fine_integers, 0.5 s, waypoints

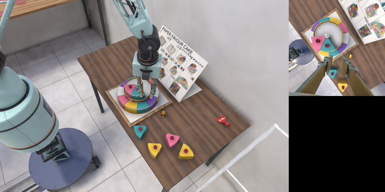R 609 -308 191, 0 1 -100, 75 -67 -1, 38. Base. Camera 265 -797 971, 33 49 -80, 83 -56 0
60916,-30766,19106,-28602,-12794,22,3785,0,0,0

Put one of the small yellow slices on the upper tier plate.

61995,-49525,14215,-31007,-5437,-15,3785,-25,-2,2
